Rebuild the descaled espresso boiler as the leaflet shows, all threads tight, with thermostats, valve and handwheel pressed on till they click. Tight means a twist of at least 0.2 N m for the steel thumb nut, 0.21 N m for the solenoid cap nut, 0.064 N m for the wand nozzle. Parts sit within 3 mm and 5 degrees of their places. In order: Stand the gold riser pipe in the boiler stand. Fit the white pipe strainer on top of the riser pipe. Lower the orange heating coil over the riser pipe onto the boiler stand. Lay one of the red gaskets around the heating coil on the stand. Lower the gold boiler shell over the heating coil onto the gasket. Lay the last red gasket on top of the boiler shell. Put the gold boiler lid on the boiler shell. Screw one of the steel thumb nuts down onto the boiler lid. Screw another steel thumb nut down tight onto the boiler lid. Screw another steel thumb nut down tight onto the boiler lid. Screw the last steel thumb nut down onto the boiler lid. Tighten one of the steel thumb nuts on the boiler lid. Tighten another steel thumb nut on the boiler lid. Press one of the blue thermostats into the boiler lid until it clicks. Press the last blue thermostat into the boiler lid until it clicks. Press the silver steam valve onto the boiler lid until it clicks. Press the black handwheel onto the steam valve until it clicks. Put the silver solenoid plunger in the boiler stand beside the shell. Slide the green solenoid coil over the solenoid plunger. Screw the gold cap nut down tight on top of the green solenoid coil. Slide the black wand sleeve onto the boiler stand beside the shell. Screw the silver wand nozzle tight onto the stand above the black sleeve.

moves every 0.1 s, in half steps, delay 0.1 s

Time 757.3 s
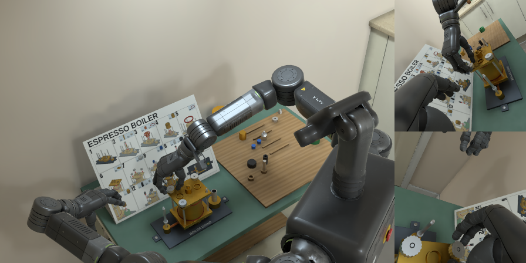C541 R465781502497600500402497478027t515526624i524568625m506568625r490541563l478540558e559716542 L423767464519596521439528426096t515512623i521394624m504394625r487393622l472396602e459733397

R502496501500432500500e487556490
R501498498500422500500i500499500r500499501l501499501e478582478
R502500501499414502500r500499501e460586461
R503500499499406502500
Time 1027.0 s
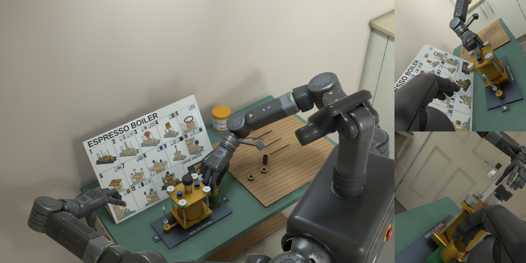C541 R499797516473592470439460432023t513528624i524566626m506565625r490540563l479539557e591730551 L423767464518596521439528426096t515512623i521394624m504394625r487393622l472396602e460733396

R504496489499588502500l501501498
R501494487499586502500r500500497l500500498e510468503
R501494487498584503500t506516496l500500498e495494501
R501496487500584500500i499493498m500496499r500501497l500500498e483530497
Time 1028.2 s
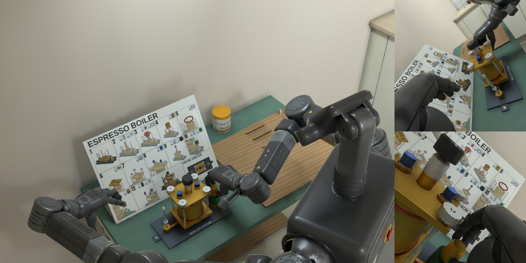C541 R500797514477592533446460574022t513528624i523567625m506564625r490541557l478541551e573745543 L423767464518596522439528426096t515512623i521394624m504394625r487393622l472396602e460733397

hold
R496496495
Rt506513497i499492498m500496498
Rt502505499i499497499m500498499
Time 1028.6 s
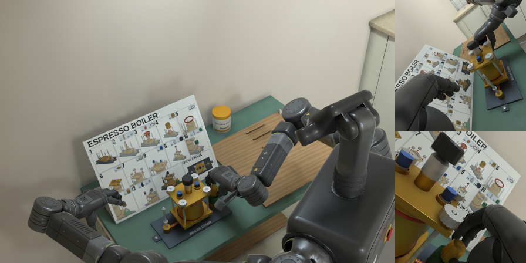C541 R500797515477592533448460575022t513528624i524566626m506564625r490543556l478542551e570746541 L423767464518596522439528426096t515512623i521394624m504394625r487393622l472396602e460733397

R496496495499496502500t500499500i500501500m500501500
R496496495499484502500t500499500
R498496496501468503500t500499500i500502500m500502500
R500498500502444501500t501498500i500503500m500502500e566456538
R502498504500424500500t501498500i500504500m500503500
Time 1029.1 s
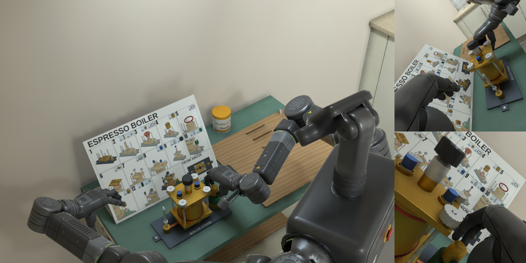C541 R499797514473591531440459569027t512525624i524568626m506567625r490543556l478542551e574744543 L423767464519596522439528426096t515512623i521394624m504394625r487393622l472396602e460733397

R506498506500414500500t501498500
R506498506499416502500e604442527
R505498507499416502500e587444517
R501498507500414500500r500499501l500500501e561452510
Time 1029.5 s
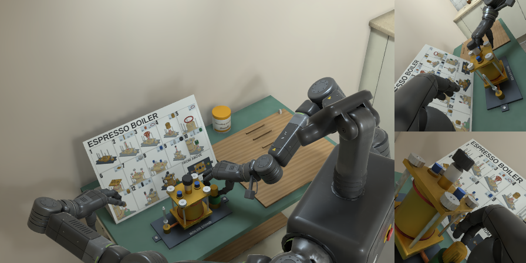C541 R499797514461591513413459527033t514523624i524572626m506570625r490543556l478542551e594733551 L423767464518596522439528426096t515512623i521394624m504394625r487393622l472396602e460733397

R501498507500414500500
R501498507498412499500t500501500
R501498507498412499500
R498496508500410500500
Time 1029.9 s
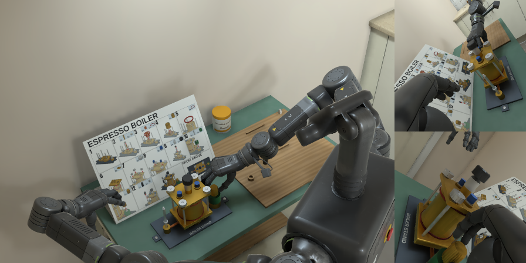C541 R499797515461591488413460473034t514522624i524572626m506570625r490542557l478542551e602725552 L423767464518596522439528426096t515512623i521394624m504394625r487393622l472396602e460733397

R496498507500408500500
R495498504500404500500r500500502l500500501
R493498501498400499500t501500500i500499500m500501500l501497503
R494496499498398499500r500498506l501499503
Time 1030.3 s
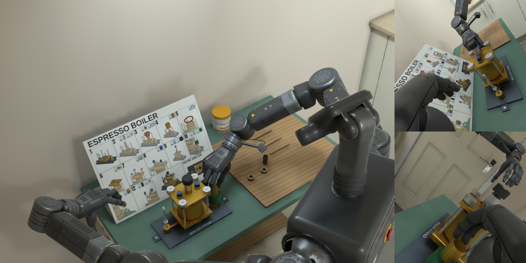C541 R499797516476591468447460425033t514523624i524572626m506570625r490542557l478542552e588727551 L423767464518596521439528426096t515512623i521394624m504394625r487393622l472396602e460733397

R495494497498428499500r500499504l501497504
R500496496501468498500r500500504l501499505
Rm501500500r500500502
Rr500500502l500501503
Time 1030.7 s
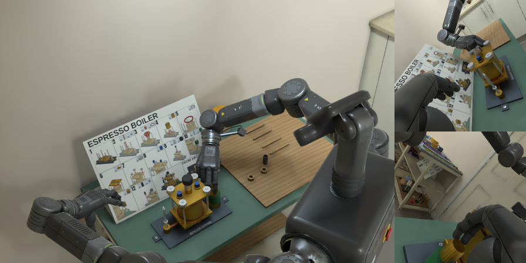C541 R498797516495591459490459409033t515523624i524571626m506571625r490541563l479538557e567730545 L422768464519596522439528426096t515512623i521394624m504394625r487393622l472396602e460733396

R501498498r500500502
Rt500504500i500494500m500496500r500499502
Rt500505500m500495500
R499498497500502500500i500494500m500495500
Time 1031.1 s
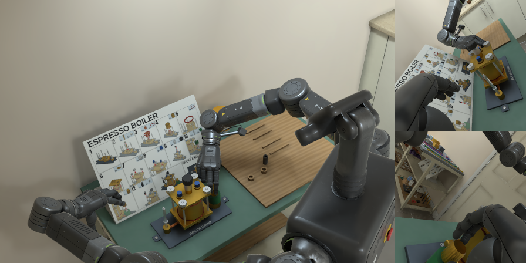C541 R499797516496591460490459409031t515524624i524570626m507570625r490541565l479539559e567730545 L423767464518596522439528426096t515512623i521394624m504394625r487393622l472396602e460733396

Rt500499500i500499499m500495500
R501498498500506500500t501505499i499495499m500498499
R501498498500512500500t501512497i499493498m499496498r500500497l500500498
R503498499500530500500t502516496i498491498m499495497
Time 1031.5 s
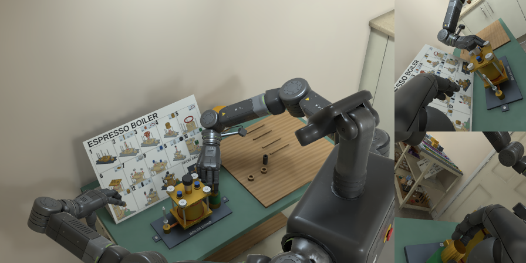C541 R499797515495591460488459410026t515525624i524566626m507566626r490540566l479539559e568730545 L423767464519596522439528426096t515512623i521394624m504394625r487393622l472396602e460733396

R506498497500562500500t501512497i499493498m500496498r500500497l501500497
R509498496500588500500t502514497i498492498m500496499r500500497
R510496494500598500500t502515496i498491497m500495498r500500497l501501498
R507496492499596502500t503516496i498490497m500494498r500500497l500500498
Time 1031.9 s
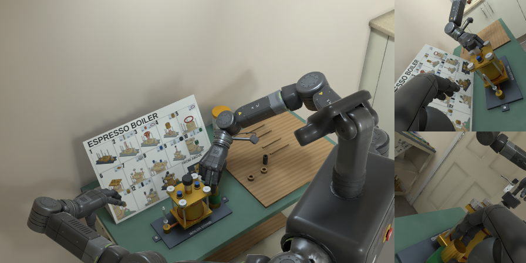C541 R499797516480592465454460421023t513527624i524566626m506565625r490540562l479539556e585728551 L423767464519596521439528426096t515512623i521394624m504394625r487393622l472396602e460733396

R505498491499592502500t504515496r500500497l500500498
R503496490499590502500t505516496l500500498
R501496489499586502500r500501497l500501498
R499496490500584500500
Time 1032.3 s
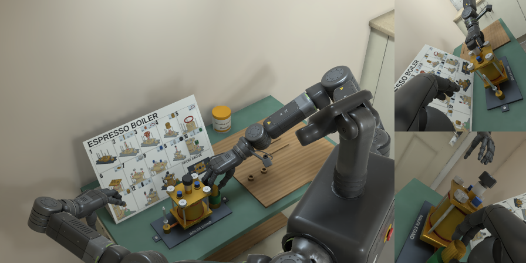C541 R499797515463591485415459466023t513528624i524565625m506565625r490540559l479540554e602725552 L423767464519596521439528426096t515512623i521394624m504394625r487393622l472396602e460733397

R499498490500584500500
R499498490502584501500r499501499l500501498e438540492
R497498489502582501500e412550485
R494498490503584499500e390558474
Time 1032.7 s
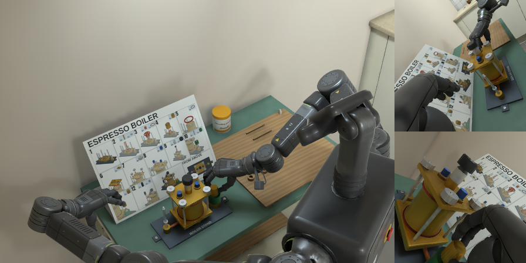C541 R500797515460591508411460520023t513527624i524565625m506565625r490541557l479541552e597729552 L423767464518596521439528426096t515512623i521394624m504394625r487393622l472396602e460733397

R493498492500588500500t505517495r500502499e377568458
R493498492502592501500e373570444
R495498493503566499500
R497498494503530499500
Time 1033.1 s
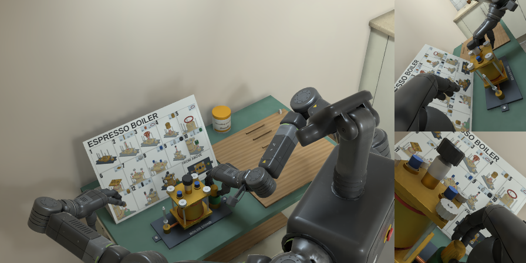C541 R499797515472592529438460568023t513527624i524565625m506565625r490543556l478542551e574742544 L423767464518596521439528426096t515512623i521394624m504394625r487393622l472396602e460733397

R498498496
Rt506514496i498491497m500495498
Rt506511497i499493498m500496498
Rt503506499i499496499m500498499
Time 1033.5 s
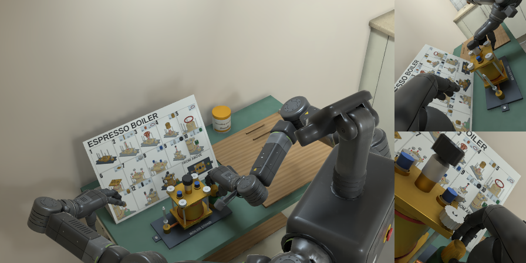C541 R499797514477592533448460575023t514528624i524566625m506565625r490543556l478542551e569745541 L423767464518596522439528426096t515512623i521394624m504394625r487393622l472396602e460733397

Rt500501500i500499500m500499500
R498498496500492500500t499500500i500501500m500501500
R499498497499480502500t500499500i500501500m500501500
R502498501499460502500t501499500i500502500m500502500
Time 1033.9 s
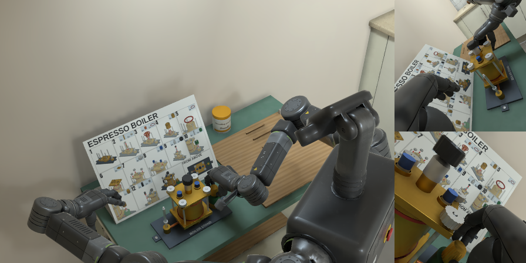C541 R499797514476592532445460573026t513526624i524567626m506567625r490543556l478542551e570745542 L423767464519596522439528426096t515512623i521394624m504394625r487393622l472396602e460733397

R504498505500438500500t501498500i500503500m500502500e582450542
R505498507502420501500t500497500i500503500m500503500
R505498507502414501500m500502500e611436536
R506500506500416500500t499499499e599442524
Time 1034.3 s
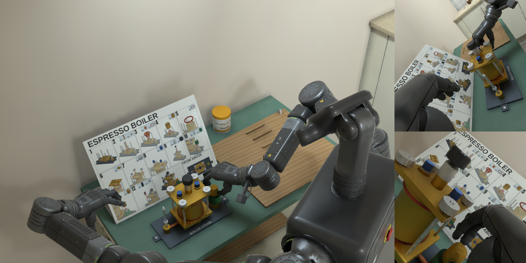C541 R499797514464591519418459541033t514522624i524570626m506570625r490543556l478542551e584736549 L423767464519596522439528426096t515512623i521394624m504394625r487393622l472396602e460733397

R504498505497418501500t500500499e580452513
R503498506497418501500t500501500
R501496507500416500500i500501500r500499502l500499501
R501498507500414500500t501501501r500498504l500499503
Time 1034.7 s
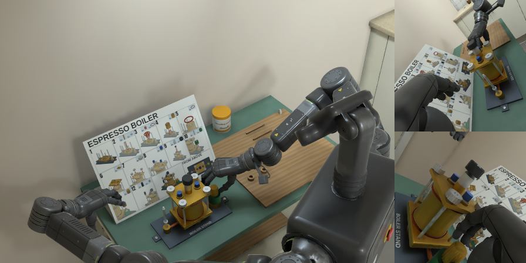C541 R499797515460591495409459490033t513522624i524570626m506570625r490543556l478541551e601726552 L423767464519596522439528426096t515512623i521394624m504394625r487393622l472396602e460733397

R500498509500414500500r500499503
R498498508500414500500
R495498504500410500500r500500502l500500502
R494498503498404499500
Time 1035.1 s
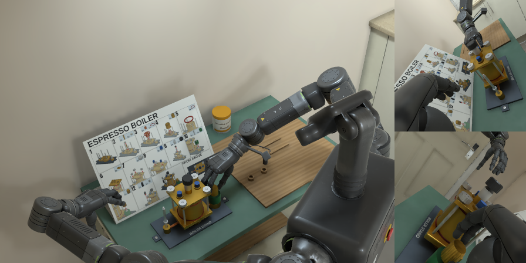C541 R499797516469591474432460439033t514523624i524571626m506570625r490541559l478540554e598726552 L423767464518596521439528426096t515512623i521394624m504394625r487393622l472396602e460733397

R495498501498398499500r500500502l501498503
R494496499500402500500m500501500r500500502l501498503
R495494497500434500500r500500502l501499504
Rr500500502
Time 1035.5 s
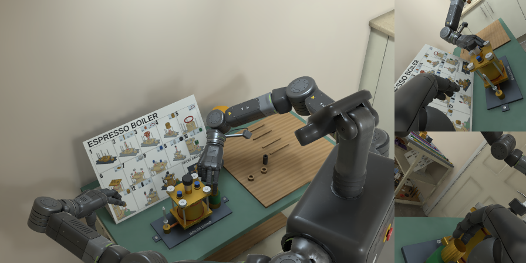C541 R499797516492591460485459410033t514523624i524571626m506571625r490541562l479539557e573730547 L422767464518596521439528426096t515512623i521394624m504394625r487393622l472396602e460733397

R504498498501496498500r500500502
Rr500500502
hold
Rt501504500i500495500m500497500r500499502
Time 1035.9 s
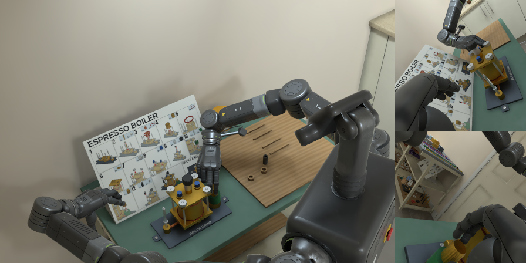C541 R499797516495591459489459409033t514523624i524571626m506571625r490541565l479539559e568731545 L423767464518596522439528426096t515512623i521394624m504394625r487393622l472396602e460733396

Rt501505500i500494500m500495500
Rt501505500i500494500m500495500
R501498498500502500500t501500500i500498500m500495500
R501498498500504500500t500501500i499497500m500499500
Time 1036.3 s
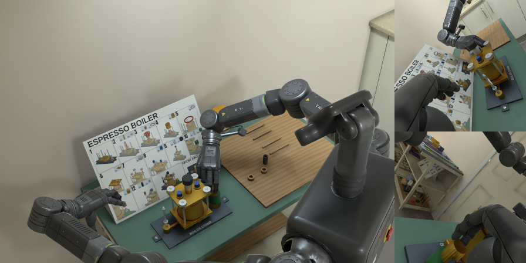C541 R499797516495591460489459409027t515526625i524567626m506567625r490540566l479539559e568731545 L423767464519596522439528426096t515512623i521394624m504394625r487393622l472396602e460733396

R503498499500510500500t501508498i499494499m500497499r500500499
R503498499500524500500t501516496i499491498m500495498r500500497l500500498
R505498499500556500500t502520495i499490497m500493497l501500497
R509498496500586500500t502517495r500500497
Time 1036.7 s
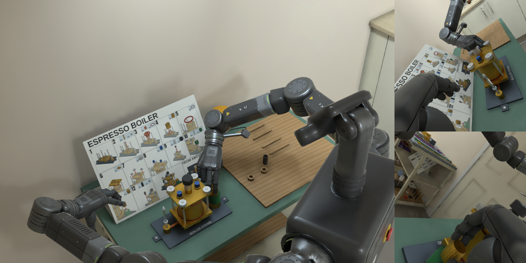C541 R499797516490591461478460411024t514527624i525566626m506565625r490540564l479539558e572730546 L422767464519596522439528426096t515512623i521394624m504394625r487393622l472396602e460733396

R510496494500598500500t502517495r500500497l501501497
R509496492499596502500t503517495r500500497
R505496491499592502500t504516495r500500497l500500498
R503496490499588502500t505516495m499493497r500500497l500500498
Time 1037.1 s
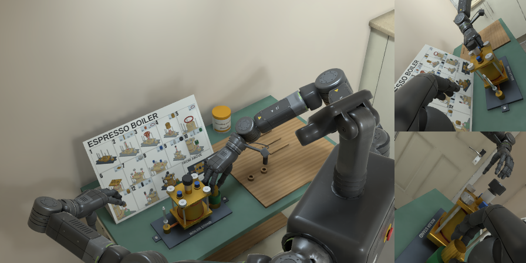C541 R499797516468592476427460445023t513528624i525565626m506566625r490540561l479540555e596727552 L423767464519596522439528426096t515512623i521394624m504394625r487393622l472396602e460733396

R501496489499584502500
R500496488499584502500i497490497r500501497l500501498e496508500
R500496488500582500500e472530496
R499498490501584498500
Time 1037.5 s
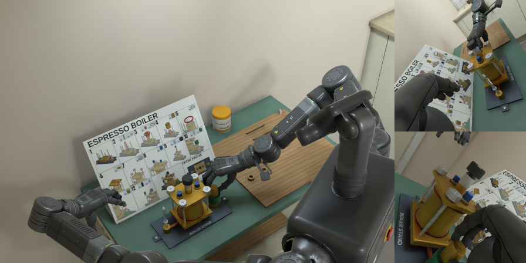C541 R499797515459591498409459496023t513527624i524565626m505564624r490541558l479540552e602725552 L423767464519596521439528426096t515512623i521394624m504394625r487393622l472396602e460733397

R499498490502584501500t505518495m501495498r499501499l500501499
R497498489502584501500e398560477
R494498490502588501500e379566461
R492498491502592501500r500502499e370572445
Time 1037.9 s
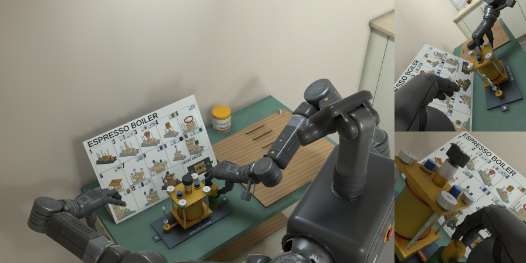C541 R500797515465592521422460548023t515527624i524565626m506565624r490542557l478541551e589735550 L423767464518596521439528426096t515512623i521394624m504394625r487393622l472396602e460733397

R494496490502572501500e401558448
R497496494503536499500
R498498496500510500500
hold
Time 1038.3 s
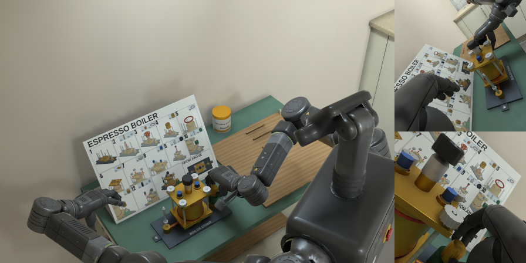C541 R500797514477591533447460575023t514527624i524566626m506565625r490543556l478541551e570746541 L422768464519596522439528426096t515512623i521394624m504394625r487393622l472396602e460733397

Rt503512498i499492498m500497499l500501500
Rt502508498i499494498m500498499
Rt501503500i500498500m500499500l500499500
R499498497502494501500t500500499i500501500m500501500l500499500
R499498497502482501500t500499500i500501500m500501500
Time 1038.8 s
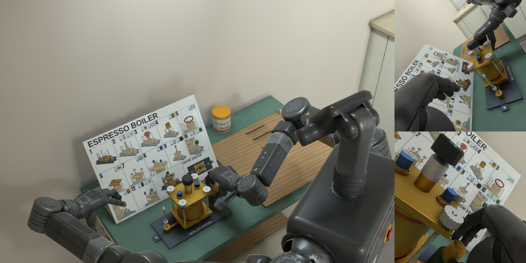C541 R499797514477592533448460575025t514526624i524566626m506566625r490543556l478541551e570746541 L423767464519596522439528426096t515512623i521394624m504394625r487393622l472396602e460733397

R500498500500466500500t500499500i500502500m500502500
R502498504500442500500t501498500i500503500m500502500e572452539
R506498506500424500500t501498500m500503500
R508498507500414500500t501498500m500502500
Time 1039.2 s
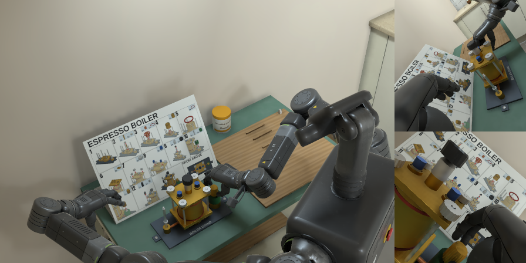C541 R499797514468591525427459555031t514523624i524569626m506568625r490543556l478541551e578741546 L422767464519596522439529426096t515512623i521394624m504394625r487393622l472396602e460733397

R506498506499414502500e604438527
R503498506499414502500
R503498506500414500500t500501500i500502500r500499502l501500501
R503498506500414500500r500498503l500500503
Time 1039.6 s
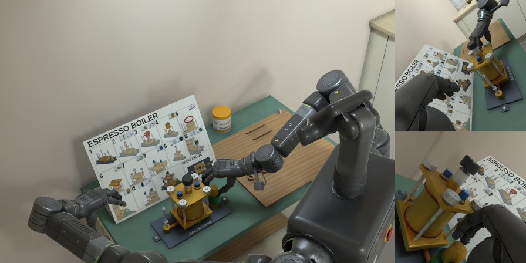C541 R499797515459591502409459504033t515522624i524570626m506570625r490543556l478541551e598729552 L423767464518596522439528426096t515512623i521394624m504394625r487393622l472396602e460733397

R501496507500414500500r500498504l501499503
R500498509498412499500i500500499r500497503
R498496508498410499500m500501500r500498503l501498503
R497498505498408499500r500498503l501498503
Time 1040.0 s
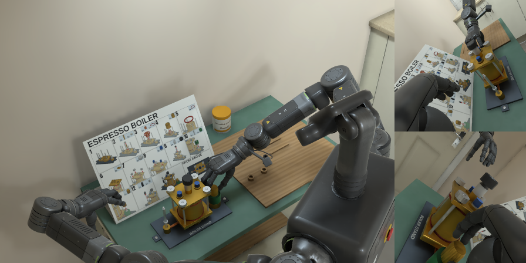C541 R499797515466591479423460451033t515523624i524571626m506570625r490540560l478540554e600725552 L423767464518596522439528426096t515512623i521394624m504394625r487393622l472396602e460733397

R495498501500404500500r500500502
R493498501500400500500r500500502l500500502
R493496501500406500500r500500502
R497496498498440499500i500499500r500500502l500500502
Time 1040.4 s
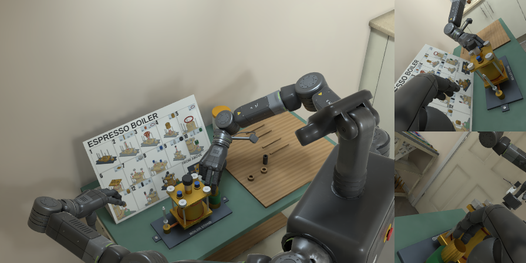C541 R499797516487591462472459413033t515523624i524571625m506571625r490539563l479538557e580728549 L423767464518596521439528426096t515512623i521394624m504394625r487393622l472396602e460733397

hold
Rr500501501l500500501
Rr500501501l500501501
hold
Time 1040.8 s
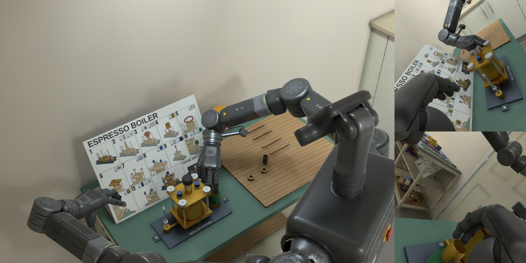C541 R499797516494591459487459410033t515523624i524570625m506571625r490540565l478538559e569730545 L423767464518596522439528426096t515512623i521394624m504394625r487393622l472396602e460733396

hold
Rt500503500i500497500m500497500
Rt500505500i500496500m500495500
R501498498502502501500i500496500
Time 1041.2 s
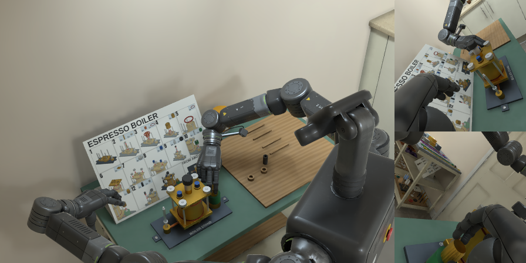C541 R499797516494591459487459410030t515525624i524569625m506569625r490540566l478539560e569730545 L422767464519596522439528426096t515512623i521394624m504394625r487393622l472396602e460733397

R501498498502504501500t500504500i500495500m500495500
R503498499500510500500t501500500i499500500m500499500
R504498498500522500500t501506498i499497499m500497499r500500499l501500499
R506500497500552500500t501513496i499494498m500495497r500500497l501500497
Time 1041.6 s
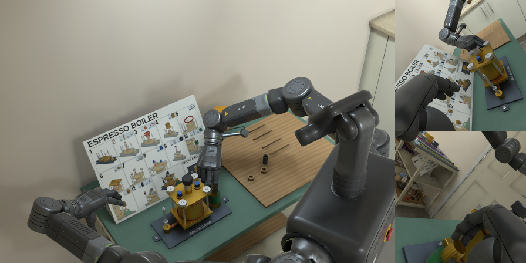C541 R499797516492591460483459410026t515526625i524567626m506566626r490540566l478539560e570730546 L423767464519596522439528426096t515512623i521394624m504394625r487393622l472396602e460733396

R509498496500582500500t502518495i499492498m500493497
R510498494500596500500r500500497l501500497
R508496493500596500500t503516496i498492498r500500497l500500498
R508496491499592502500m499493498l500500498
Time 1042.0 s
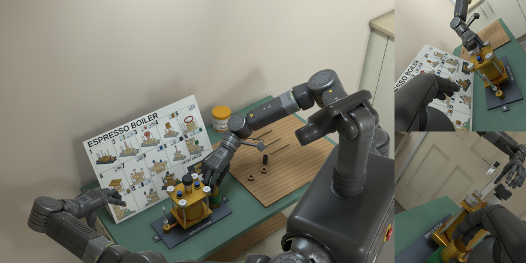C541 R499797516473592471437460433023t513529624i524567625m506565625r490540562l479539556e591728551 L423767464518596521439528426096t515512623i521394624m504394625r487393622l472396602e460733396

R504496489499588502500t504515496r500500497l500500498
R501496489499586502500l500501498
R500496488499584502500r500501497l500501498
R500498488500582500500e481538496
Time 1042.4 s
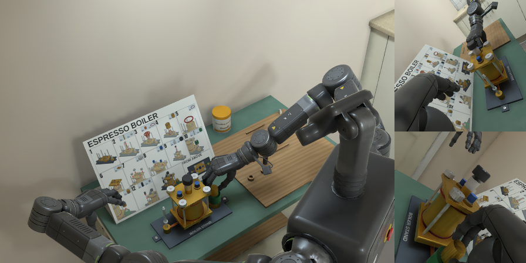C541 R499797515460591492410459483023t514528624i523566625m505564625r490540559l479540554e602724552 L423767464518596521439528426096t515512623i521394624m504394625r487393622l472396602e460733397

R499498490500582500500l500501498e458554492
R497498489500582500500r499501499e427558486
R495498488502582501500e402558479
R494498490502586501500e385566464
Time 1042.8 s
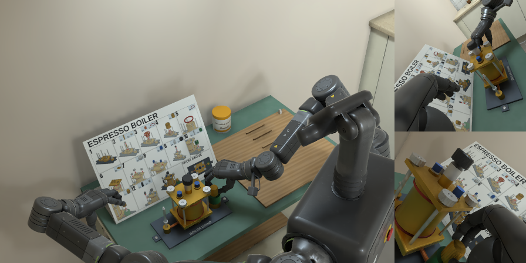C541 R500797515463592515415460535023t514528624i523566625m505564625r490541557l478541552e594733551 L423767464518596521439528426096t515512623i521394624m504394625r487393622l472396602e460733397

R492498491502590501500r500501499l500501499e376572448
R493498492503570499500e403556452
R495498493503536499500
R498498496
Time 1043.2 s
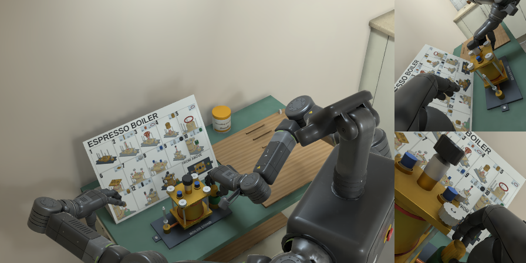C541 R499797514476592532444460573023t513528624i523566625m505564625r490542556l478542551e573745543 L423767464519596522439528426096t515512623i521394624m504394625r487393622l472396602e460733397

hold
hold
Rt503510498i500495499m500497499r500501500
R498498496500496500500t501503500i500499500m500499500r500501500
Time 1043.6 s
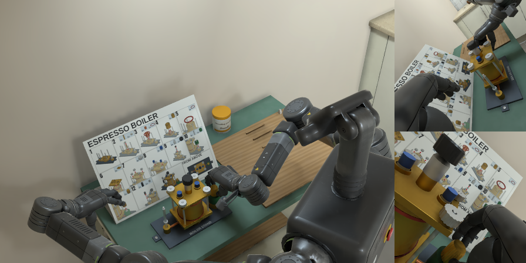C541 R499797514476591533445460573023t513528624i523566625m505564625r490542556l478542551e571746542 L423767464518596522439528426096t515512623i521394624m504394625r487393622l472396602e460733397

R498498499499484502500t500499500i500501500m500501500r500499500
R500498500499468502500t500499500i500501500m500501500r500499500
R502498501500444500500t501499500i500502500m500502500
R504498505502424501500t501498500i500503500m500502500e598440542
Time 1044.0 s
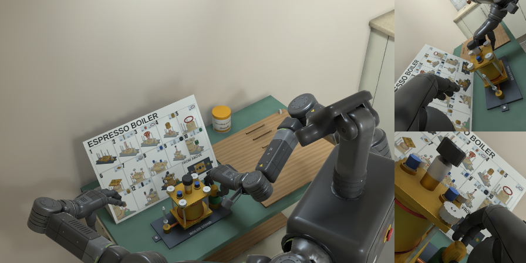C541 R499797514471592528435460564027t512525624i524567625m505567626r490542556l478542551e575744544 L423767464519596522439528426096t515512623i521394624m504394625r487393622l472396602e460733397

R505498507499416502500m500502500
R505498507499414502500t500499500
R503498506500414500500e583448515
R503498506500414500500t499500499
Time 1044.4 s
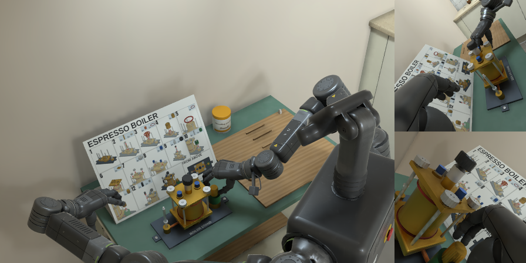C541 R499797515460591508410459518032t514523624i524570625m505569626r490542556l478542551e595733551 L423767464518596522439528426096t515512623i521394624m504394625r487393622l472396602e460733397

R501498505500416500500
R499498506499414502500
R499496506499414502500t501500500m500502499r500500503l500498503
R499496506498412499500e450504499
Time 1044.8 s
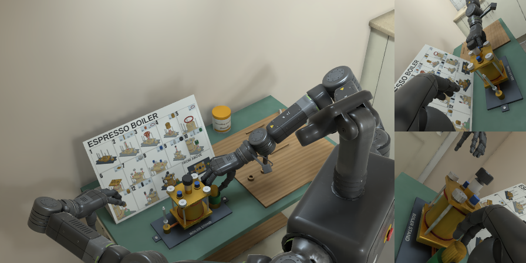C541 R499797515462591484416459464032t513523623i524570625m505569626r490542556l478542551e602725552 L423767464518596522439528426096t515512623i521394624m504394625r487393622l472396602e460733397

R497498505499410497500r500500503l501499503
R495500504499406497500t501500501m501501500r500500504l501499504
R495498501500402500500l501499504
R494496499500404500500
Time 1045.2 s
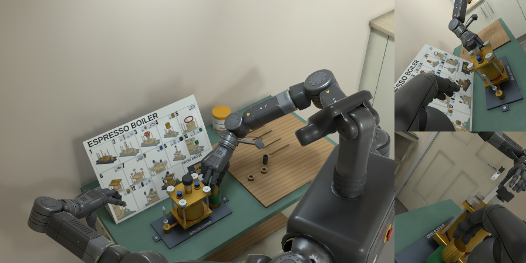C541 R499797516480591465455459420033t514523624i524570625m506571625r490541561l479540556e588727551 L423767464518596521439528426096t515512623i521394624m504394625r487393622l472396602e460733397

R498496496498438499500r500500502
R499496495498474499500r500499501
Rr500499501l500500501
Rr500499502
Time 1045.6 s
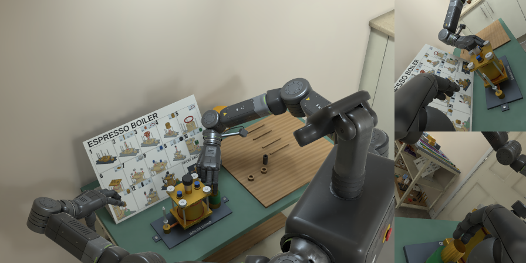C541 R499797516494591459486459410033t514523624i524570625m506571625r490541563l479539558e569730545 L422767464519596522439528426096t515512623i521394624m504394625r487393622l472396602e459733396

Rl500500502
Rr500500502
Rt501503500i500497500m500498501
Rt501506500i500495500m500496501
